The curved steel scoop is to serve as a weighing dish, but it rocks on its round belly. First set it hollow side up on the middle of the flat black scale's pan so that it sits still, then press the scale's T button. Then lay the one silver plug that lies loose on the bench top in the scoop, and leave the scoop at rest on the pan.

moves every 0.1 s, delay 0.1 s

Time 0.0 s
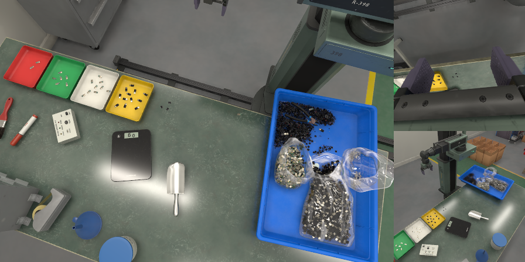C573 R510688426500600500595500469094e534640419

hold
B500499501
B500497504
B500493508
B500489512
B500486517
B499482521
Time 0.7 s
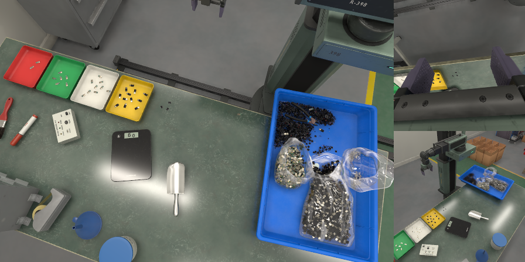C573 R506688423500600500596500471094e531640417

B499478524
B499475527
B498472531
B497468535
B495464539
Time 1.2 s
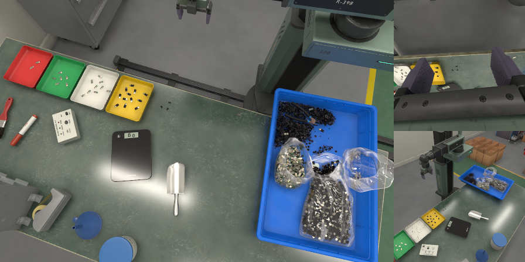C573 R493688414500600500598500481094e518640410

B493460542
B492456544
B490453547
B487450550
B484448552
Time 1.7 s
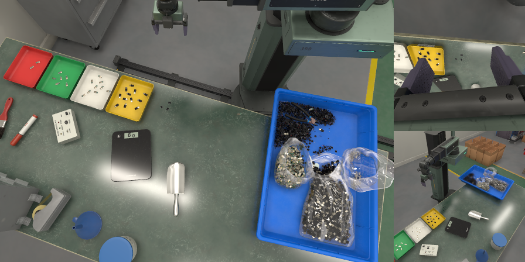C573 R471688399500600500600500497094e496640399

B481445554
B478443556
B474441558
B470440559
B466440561
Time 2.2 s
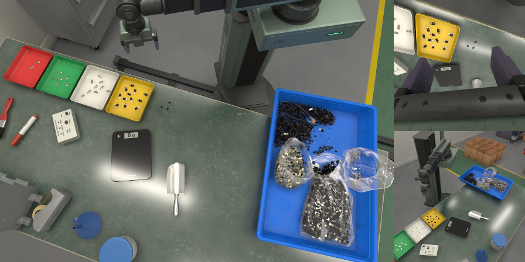C573 R445688380500600500598500519094e469640386

B463440562
B459441562
B456443562
B454445563
B451447563
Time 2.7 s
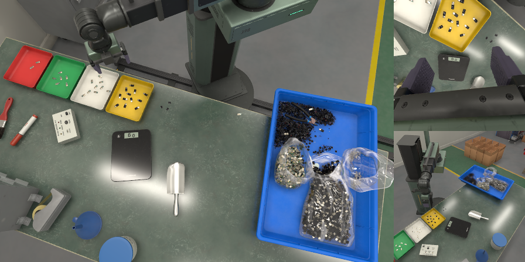C573 R421688363500600500591500542094e443640374

B448450563
B446453562
B446456561
B445461559
B445466558
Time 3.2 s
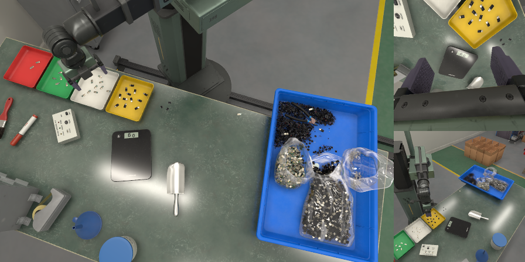C573 R403688350500600500578500563094e423640366

B447468557
B448472555
B449477553
B451480551
B454483548
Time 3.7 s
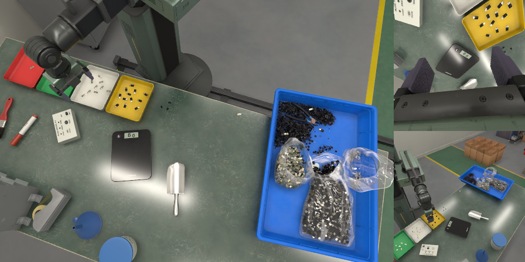C573 R394688343500600500562500578094e410640363

B457485545
B461488542
B464492539
B467494536
B470494533
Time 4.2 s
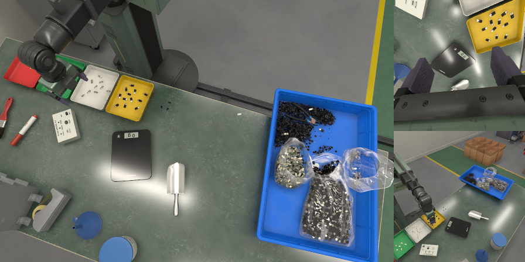C573 R392689340500600500548500588094e403640362

B474495529
B478497525
B482499521
B485499518
B488499514
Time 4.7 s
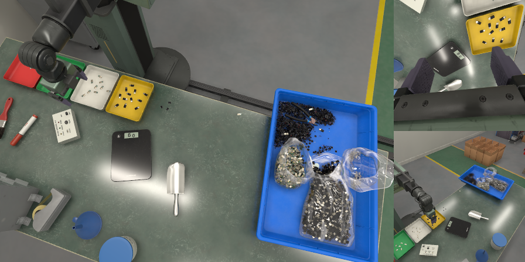C573 R393688339500600500538500592094e402640363

B492499509
B496499505
hold
hold
hold
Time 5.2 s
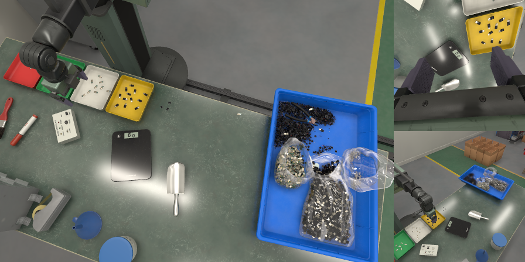C573 R393688339500600500535500594094e401640363

hold
hold
R504500495499497501500
R509500489497494502496
R515500482495490503500
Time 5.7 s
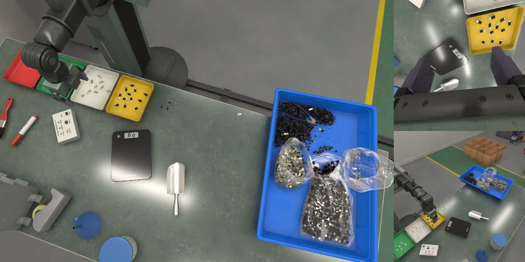C573 R395688338499600499532502595094e402640363

R520499475494486505492
R527498467492482507500
R533497460490478508496
R537495455489476509500
R539494453488475510495
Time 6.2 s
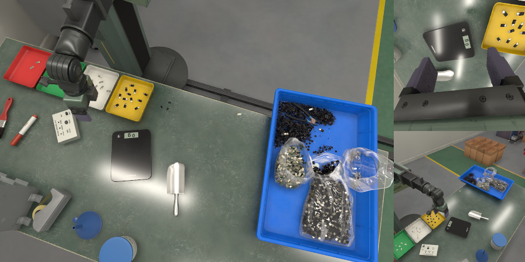C573 R409687320490598482498518598082e416640355

R540492452488474512500
R540491452488474512496
R540489451489475512500
R539488452488476513495
R540487452488476514500
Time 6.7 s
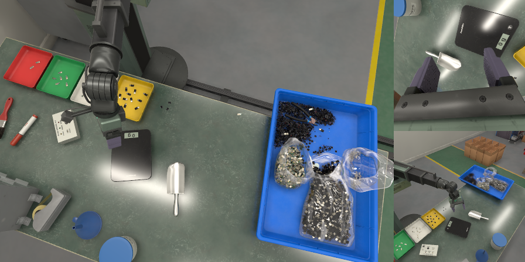C573 R432682294484588455447531579068e437640342

R540485453488476514496
R540484452488477514500
R540482452488478515495
R540481453487479515500
R540481454487480515496
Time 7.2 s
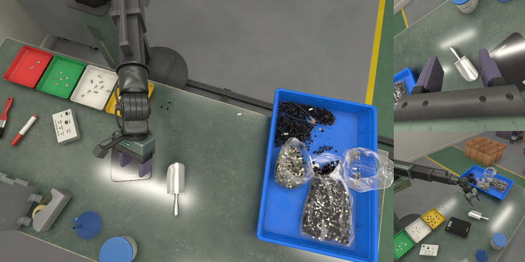C573 R456674268488571431412525541059e456640328

R538481456487481515500
R536482459488483514500
R529484466489487512500
R524486473491490510497
R516490480494492507500
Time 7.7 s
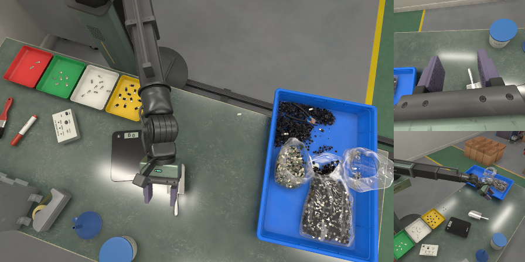C573 R476665247496552415400505508052e471640314

R510493487496495504500
R505496494498498502500
R502498499
hold
hold
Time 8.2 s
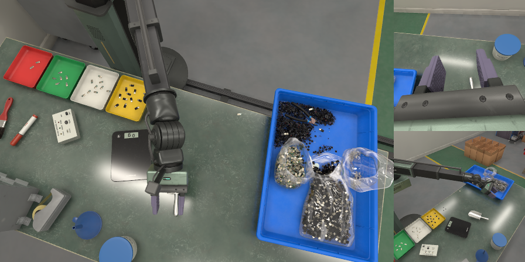C573 R480663242498547412400500502052e475640310

hold
R500502500
R500506500e499507500
R500511500e499511500
R500515500e499516500
R500518500e499518500
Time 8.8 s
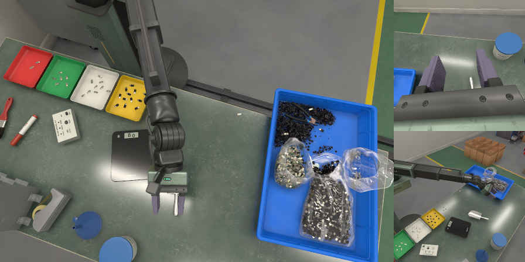C573 R480666243499547412400500502052e475642310

R500522500e499520499
R500526500e499521499
R500526500499500500500e499522499
R500526500e499521499
R500525500e500521499
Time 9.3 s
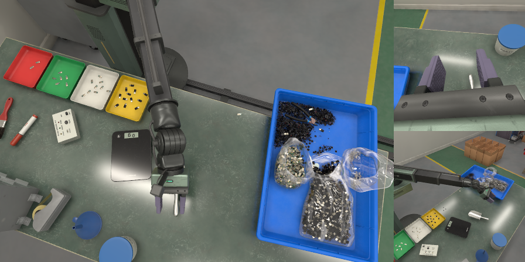C573 R480678243499548412400500502052e474654310

R500525500e500521499
R500525500e500521499
R500525500e500521499
R500524500e500521500
R500524500e500521500
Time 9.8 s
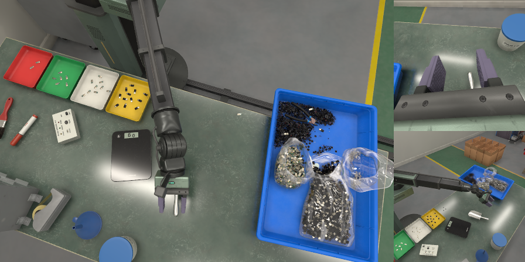C573 R480691242499548413400500502052e474666310

R500525500e500521499
R500525500e500521499
R500525500e500521499
R500524500e500521500
R500524500e500521500
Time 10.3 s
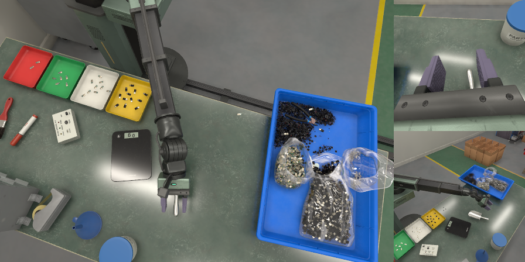C573 R480703242499548412400500502052e474679310

R500526500e500521499
R500525500e500521499
R500525500e500521500
R500525500e500521500
R500525500e500521499
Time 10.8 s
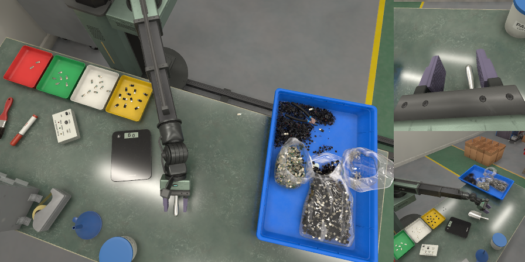C573 R480716242499548413400500502052e474691310

R500525500e500521500
R500525500e500521500
R500525500e500521500
R500522500e500521500
R500519500e500521501
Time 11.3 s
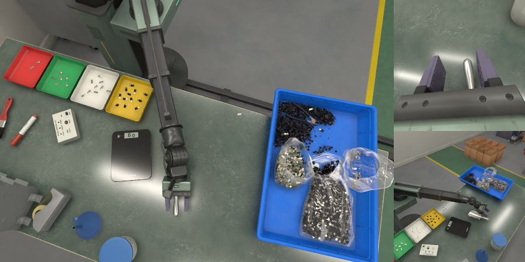C573 R480728242499548412400500502052e474704310

R500514500e500516501
R500508500e500509500
R500503500
hold
hold
hold
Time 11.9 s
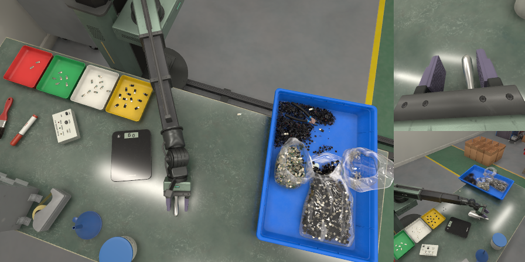C573 R480734242499547412400500502052e474711310

R500503499502500500500
R499507498504499500497
R497512496508499500500
R496516495511500499500
R496517494512500499500
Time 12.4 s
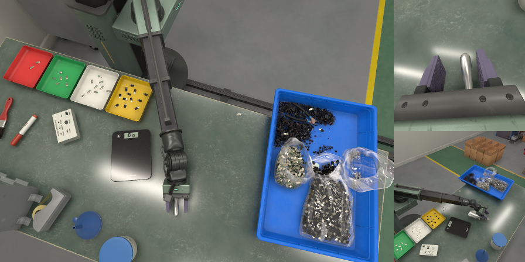C573 R479737241499555416400500501052e474711307

R496517494512499500500
R496514495510499500496
R497510497507500500495
R498507498505500500500
R499505498504500499500
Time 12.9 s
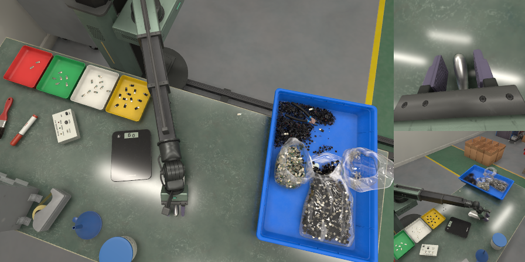C573 R477745239500569428400500500044e472711299

hold
R500500500501500500500
hold
R500500500500500500460
R500501500500500500460
R500500500500500500460
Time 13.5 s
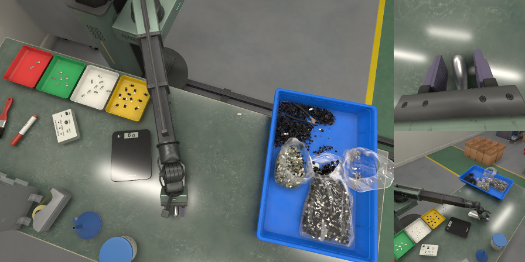C573 R477745238500571430400500500044e472711297

hold
R500500500500500500467
hold
hold
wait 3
R500498500
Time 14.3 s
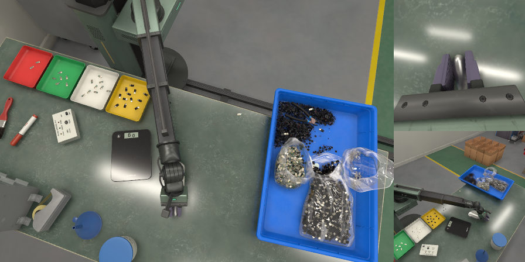C573 R477745238500571430400500500020e472711297

R500491500e501491500
R500483500e501483500
R500479500e501479500
R500480500e501479500
R500485500e501485500
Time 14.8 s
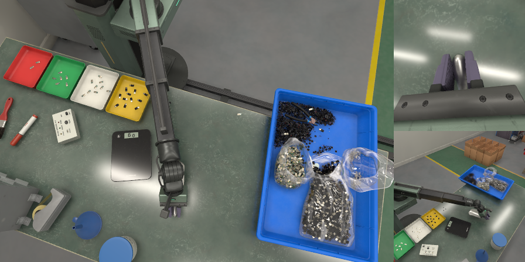C573 R477738238500571429400500500020e472704297

hold
hold
R499501501
R494500504501501500500
R486500508501502500500
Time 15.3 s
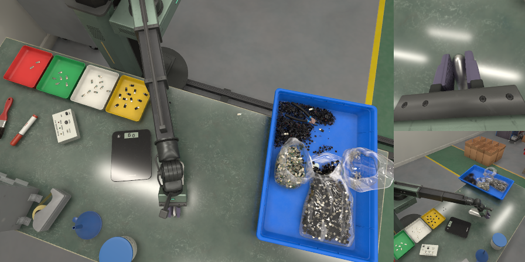C573 R476735238500571430400500500020e471701297

R476500513500503500500
R466500517500504500500
R460501521500505500500
R457501523500506500500
R456500523501506501500
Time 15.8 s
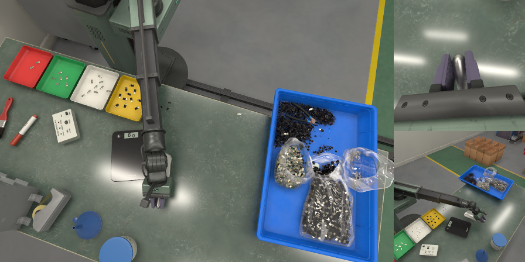C573 R459735247495571430400501508020e460700305

R456500523501506501500
R456501523500506500500
R456501523500505500500
R459501521501505500500
R464500519501505500500
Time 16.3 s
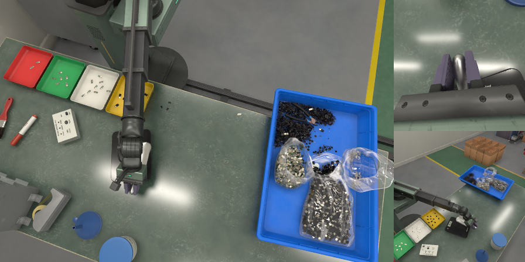C573 R434735259488571431402500518020e441701317

R473500514501504500500
R482500509500503500500
R492500504
hold
hold
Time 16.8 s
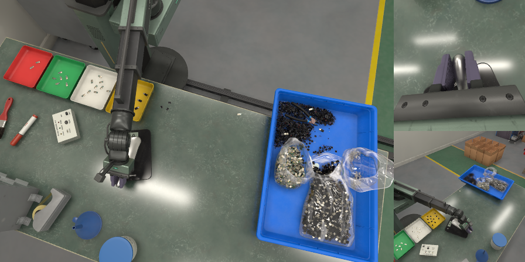C573 R423735264484571431403500523020e432700323

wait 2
R500503500e500503500
R500509501e500509500
R500515501e500515500
R500515500e500515500
R500510500e500510499
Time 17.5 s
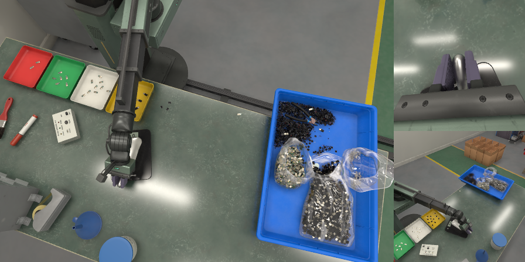C573 R423739265484571431403500523020e432704323

hold
hold
hold
R500498498499500501521
hold
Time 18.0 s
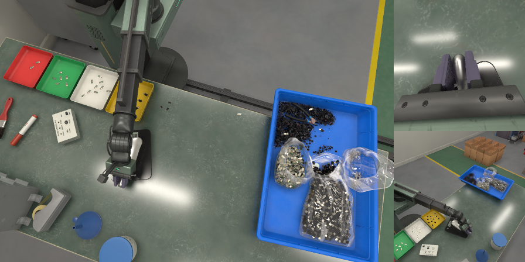C573 R423741265484572433403500523020e432706323

R500499500498500500500
hold
R500500500500500500500
hold
hold
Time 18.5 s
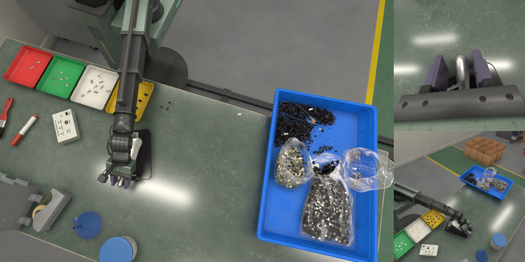C573 R423741264484571431403500523041e432707323

R500498501499500500500
R500495501497500501500
R499491503494500502500
R499487505490500503500
R499483511487501504500
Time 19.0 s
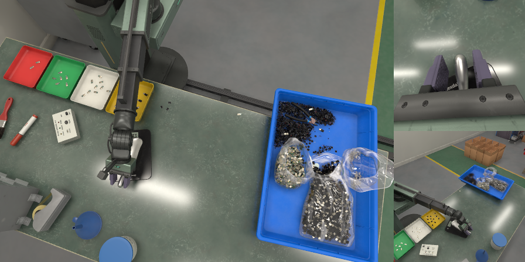C573 R423738265483566427403500523041e432706325

R498479517485501504460
R496481528487502503460
R493487539491503503460
R491493546495503502500
R491498547498504501470
